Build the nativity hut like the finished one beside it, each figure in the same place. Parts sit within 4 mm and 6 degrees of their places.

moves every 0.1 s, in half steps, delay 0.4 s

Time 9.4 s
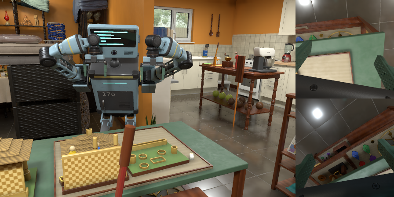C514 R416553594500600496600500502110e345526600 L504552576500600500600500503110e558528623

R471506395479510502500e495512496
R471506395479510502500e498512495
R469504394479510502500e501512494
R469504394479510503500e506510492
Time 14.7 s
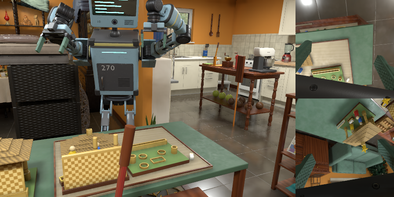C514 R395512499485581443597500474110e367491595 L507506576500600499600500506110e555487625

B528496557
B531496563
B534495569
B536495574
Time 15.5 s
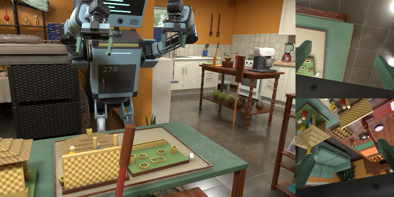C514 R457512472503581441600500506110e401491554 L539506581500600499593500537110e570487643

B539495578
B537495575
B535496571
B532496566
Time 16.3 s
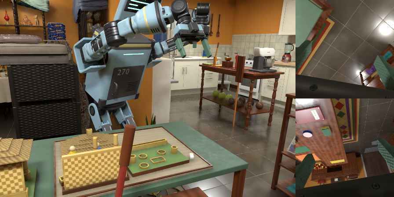C514 R555512471529581449587500550110e468491519 L580506605500600499567501574110e579487674

B514498527
B509498518
hold
hold
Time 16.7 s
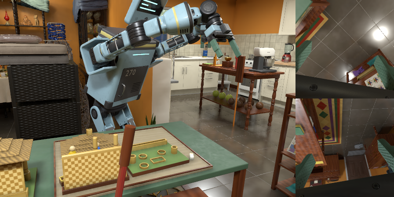C514 R584512480536581453579500562110e491491515 L590506616500600499555501583110e579487685

hold
hold
hold
hold
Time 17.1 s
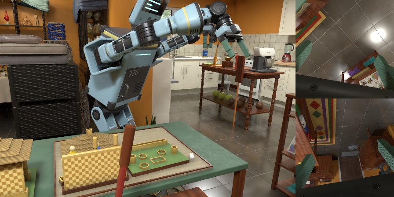C514 R590512482538581455577500564110e497491515 L592506618500600499553501585110e579487687

hold
hold
R479512497502500501460
R457526494505502504460
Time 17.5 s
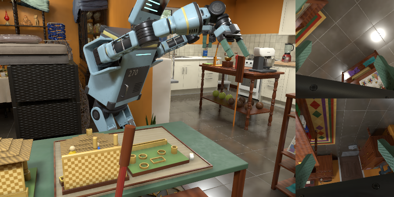C514 R590512482538581455577500564110e496491515 L592506618500600499553500585110e579487687

R431540486506502505460
R414546485508502506500
R405552486512502508500
R405552487511502509500
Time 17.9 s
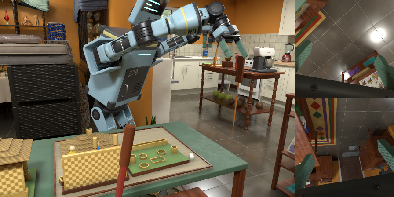C514 R585515482536582455577500564110e492492509 L592506619500600499553501585110e579487687

R403554487511504509500
R404554485511504509460
R404554485512502508460
R403554487510502507472
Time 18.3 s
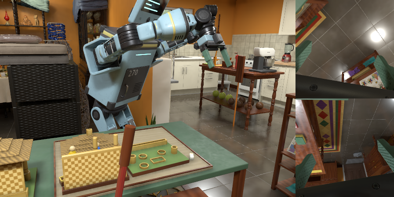C514 R566525479532586460578500563095e474497495 L592506618500600499553501585110e579487687

R403554487509504509500
R405552486511504509500
R405552486511502509500
R404554485512502508500
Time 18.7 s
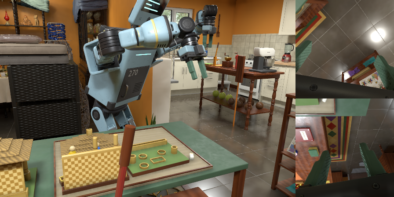C514 R545537476526590466579500561038e456504486 L592506618500600499553501585110e579487687

R403552487510504507500
R403552487509504509500
R405552486509502509500
R405554486512502508500
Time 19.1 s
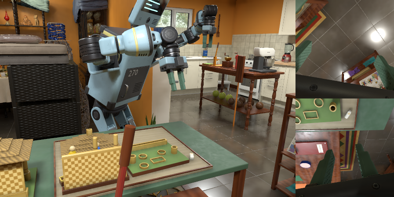C514 R524548473520594473581500559038e437510483 L592506618500600499553501585110e579487687

R403552487512502508500
R403552487510502507500
R405552486510504507500
R405552486510504507500
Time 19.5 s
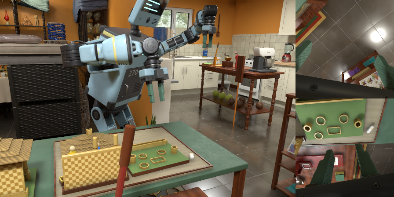C514 R500562469514597481582500557038e419516485 L592506618500600499553501585110e579487687

R403552487509502509500
R403552487509502509500
R405550487510504507500e441510533
R405550486510504507500e448510533
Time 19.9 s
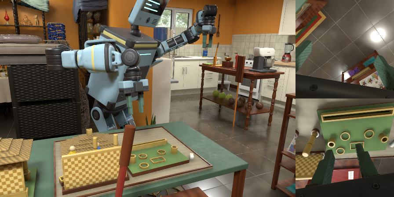C514 R482571467509599487583499555038e402519491 L592506618500600499553501585110e579487687

R407550486510502507500e455508530
R415544488510502507500e461504528
R436536491506502505500
R459528494505502504500
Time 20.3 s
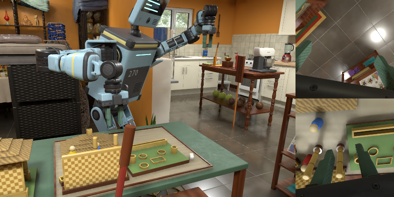C514 R461583464504600494585500553038e389521498 L592507618500600499553501585110e579488686

R479516497
hold
hold
hold
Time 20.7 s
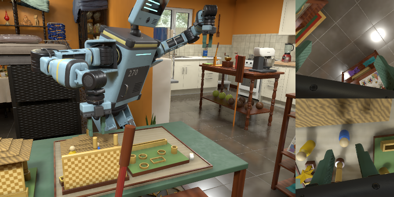C514 R447591462500600500585500552038e383522503 L592506618500600499553500585110e579487687

R511518500500498500500
R517540501
R513554500
R506556501
R502550501
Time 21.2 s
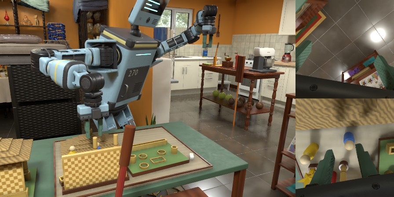C514 R447593462500600500585500553038e384522502 L592506618500600499553500585110e579487687

R500540500499498497500
R498524499
R500508500500500500500
R500500500
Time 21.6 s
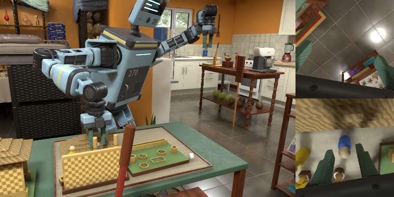C514 R449603462500600500585500553038e388522499 L592506618500600499553500585110e579487687

R500498500500500500462
hold
R500500500
hold
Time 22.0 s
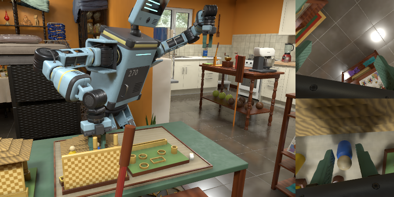C514 R449608462501600500585499553038e388522499 L592506618500600499553500585110e579487687

hold
hold
R500478500
R504454500500502500500
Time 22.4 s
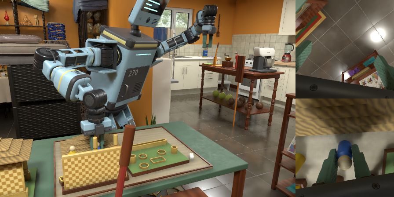C514 R448608462501600500585499553024e388522499 L592506618500600499553500585110e579487687

R519436498500504500500
R537432495500508500500
R562440489500514500500
R582452484500520500500
R593464483500522500500
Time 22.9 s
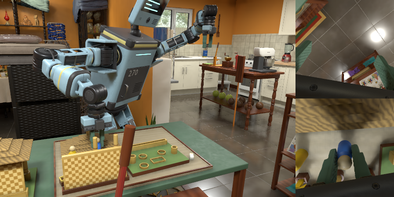C514 R450599462501600500585499552024e387521500 L592506618500600499553500585110e579487687

R598474483500524500500
R599496486500524500500
R594520486500522500500e590496466
R585542486498520499500e587498474
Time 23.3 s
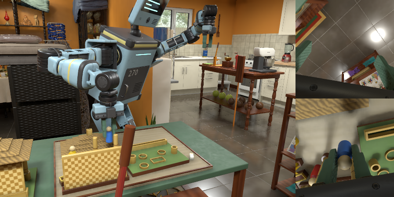C514 R469587458501600500592499538024e398521492 L592506618500600499553500585110e579487687

R572548487498516499500
R550546492498512499500
R531532494499508497500
R514518498
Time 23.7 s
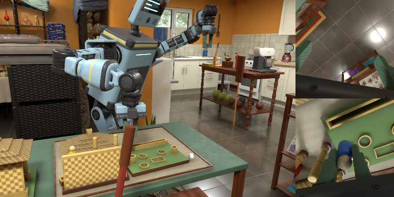C514 R487591455500600500597500524024e418521485 L592506618500600499553500585110e579487686

hold
hold
hold
R500510500
